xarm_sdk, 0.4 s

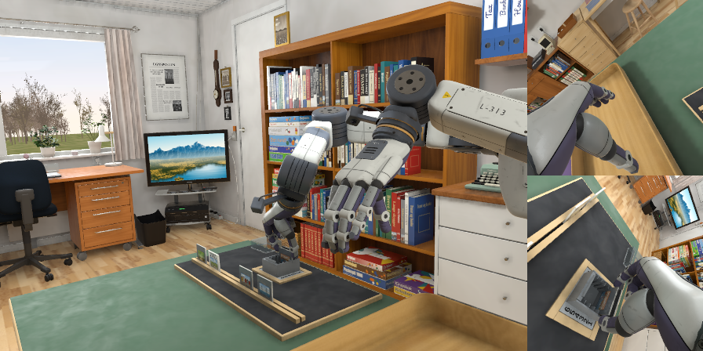R 461 -453 65, -27 2 -96, 0 -100 -2, 34, tips 15 13 125, 15 80 126, 6 44 69, -10 41 61, -21 40 55. L 595 -100 207, 0 0 -100, -100 0 0, 96, tips 15 12 123, 21 -106 124, 4 -106 125, -13 -107 122, -28 -104 102. Camera 1044 306 382, -57 -81 -14, -82 58 -4
right.set_servo_cartesian([461.2, -453.4, 64.9, -179.0, 15.6, 0.2])
right.set_gripper_position(298)
right.move_thumb(15.4, 13.2, 124.7)
right.move_index(14.7, 79.8, 125.6)
right.move_middle(6.2, 43.8, 68.5)
right.move_ring(-10.2, 40.7, 61.2)
right.move_little(-21.3, 40.0, 55.4)
left.set_servo_cartesian([595.3, -100.1, 206.9, 180.0, 0.0, -90.0])
left.set_gripper_position(850)
left.move_thumb(15.0, 12.0, 123.1)
left.move_index(21.1, -105.6, 124.2)
left.move_middle(4.0, -106.2, 125.3)
left.move_ring(-12.6, -106.9, 121.5)
left.move_little(-28.1, -104.4, 102.2)

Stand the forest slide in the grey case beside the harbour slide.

right.set_servo_cartesian([463.0, -455.8, 84.1, -179.0, 15.6, 0.2])
right.set_gripper_position(311)
right.move_thumb(15.5, 12.4, 124.7)
right.move_index(14.7, 80.3, 125.6)
right.move_middle(6.2, 43.8, 72.5)
right.move_ring(-10.2, 39.7, 64.6)
right.move_little(-21.3, 40.0, 57.4)
left.set_servo_cartesian([595.3, -100.3, 206.9, 180.0, 0.0, -90.0])
